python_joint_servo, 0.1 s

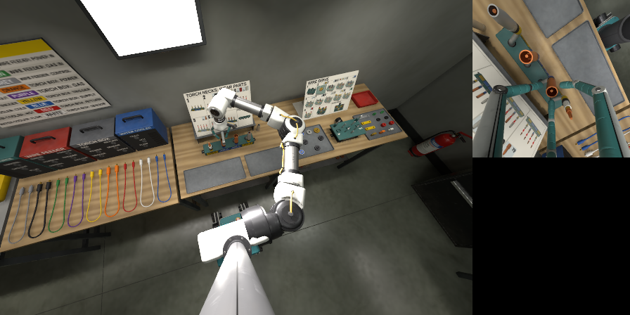R joints 90 33 -84 85 -91 96 116, 562 -92 201, -1 1 -100, -42 91 1, 42, tips 0 -27 199, 24 14 199, -23 14 199. Torso joints 393. Base. Camera 50 -24 1074, 38 -12 -92, -30 -95 0
arm.servo_j([1.573, 0.582, -1.462, 1.478, -1.588, 1.671, 2.032])
arm.gripper.move(0.042)
arm.move_thumb(0.000, -0.027, 0.199)
arm.move_index(0.024, 0.014, 0.199)
arm.move_middle(-0.023, 0.014, 0.199)
torso.move(0.393)
base.move(0.000, 0.000, 0.000)

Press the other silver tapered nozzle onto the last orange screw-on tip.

arm.servo_j([1.638, 0.597, -1.430, 1.455, -1.543, 1.743, 2.042])
arm.gripper.move(0.041)
arm.move_index(0.023, 0.013, 0.199)
arm.move_middle(-0.024, 0.014, 0.199)
